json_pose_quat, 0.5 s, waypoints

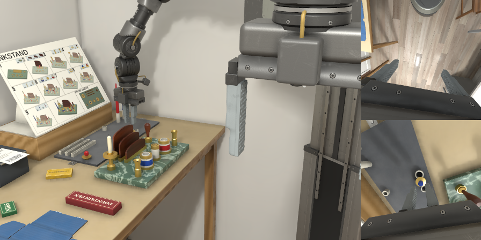R 213 -695 869, 0 0 -100, -41 91 0, 22. L 569 395 1233, 0 0 -100, -50 86 0, 110. Base. Camera 858 633 1398, -52 -79 -34, -83 55 -1
{"right": {"position": [0.213, -0.695, 0.869], "rotation": [0.001, 0.212, -0.977, 0.001], "gripper": 0.022}, "left": {"position": [0.569, 0.395, 1.233], "rotation": [0.000, -0.261, 0.965, -0.002], "gripper": 0.110}, "base": [0.000, 0.000, 0.000]}

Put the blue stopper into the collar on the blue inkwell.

{"right": {"position": [0.212, -0.695, 0.836], "rotation": [0.001, 0.212, -0.977, 0.000]}}
